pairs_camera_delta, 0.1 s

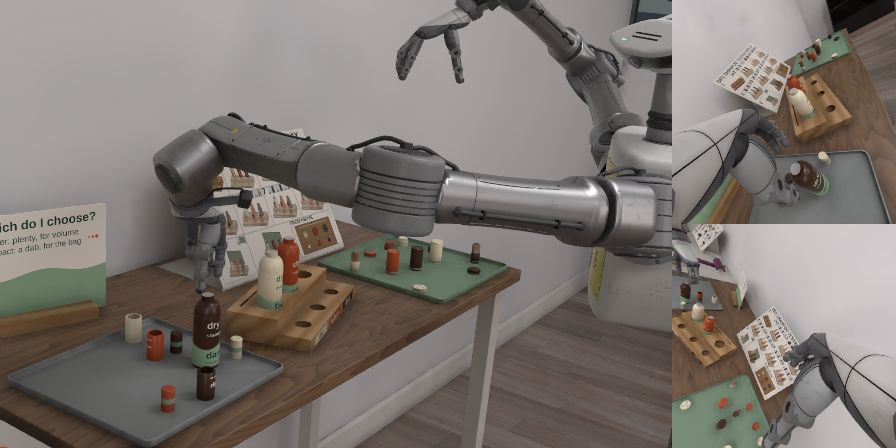R 203 -315 1899, -7 96 28, -100 -8 0, 104, tips 9 -10 133, 25 112 135, 6 113 135, -11 113 131. L -204 83 1425, -7 96 29, -5 28 -96, 57, tips 13 -14 134, 26 -87 136, 7 -88 135, -11 -43 71. Base. Camera 1497, 7 -96 -28

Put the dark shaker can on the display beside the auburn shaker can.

R: position x=+0 y=+0 z=+0 thumb thumb_x=+0 thumb_y=+0 thumb_z=+0 index index_x=+0 index_y=+0 index_z=+0 middle middle_x=+0 middle_y=+0 middle_z=+0 ring ring_x=+0 ring_y=+0 ring_z=+0 | L: position x=+0 y=+3 z=+2 grip=-1 thumb thumb_x=+0 thumb_y=-1 thumb_z=+0 index index_x=+0 index_y=+1 index_z=+0 ring ring_x=+0 ring_y=+0 ring_z=+0 | base forward=+0 left=+0 turn_left=+0.0
